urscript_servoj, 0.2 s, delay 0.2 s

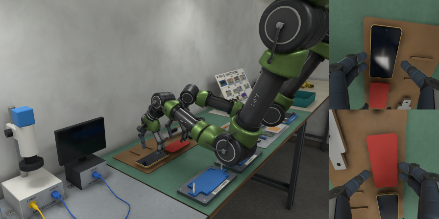R joints -23 21 84 -15 -68 -157, 622 -18 62, 0 0 -100, -100 -2 0, 57, tips 0 -38 145, 12 37 146, -12 37 146. L joints -7 15 94 -7 -69 -170, 618 163 70, 0 0 -100, 100 5 0, 67, tips 0 43 145, 12 -42 147, -12 -42 147. Torso joints 629. Base. Camera -114 898 569, 63 -71 -30, -75 -66 -1
servoj([-0.4046, 0.3657, 1.4677, -0.2610, -1.1836, -2.7448]) # right
rq_move(139) # right
set_thumb([0.000, -0.038, 0.145]) # right
set_index([0.012, 0.037, 0.146]) # right
set_middle([-0.012, 0.037, 0.146]) # right
servoj([-0.1302, 0.2578, 1.6456, -0.1179, -1.2103, -2.9629]) # left
rq_move(119) # left
set_thumb([0.000, 0.043, 0.145]) # left
set_index([0.012, -0.042, 0.147]) # left
set_middle([-0.012, -0.042, 0.147]) # left
set_torso([0.629])
set_base([0.000, 0.000, 0.0000])

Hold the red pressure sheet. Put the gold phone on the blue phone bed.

servoj([-0.4049, 0.3493, 1.3973, -0.2734, -1.0962, -2.7070]) # right
rq_move(138) # right
servoj([-0.1344, 0.2429, 1.5838, -0.1332, -1.1412, -2.9526]) # left
rq_move(139) # left
set_thumb([0.000, 0.035, 0.145]) # left
set_index([0.012, -0.036, 0.146]) # left
set_middle([-0.012, -0.036, 0.146]) # left
set_base([0.000, 0.000, -0.0001])
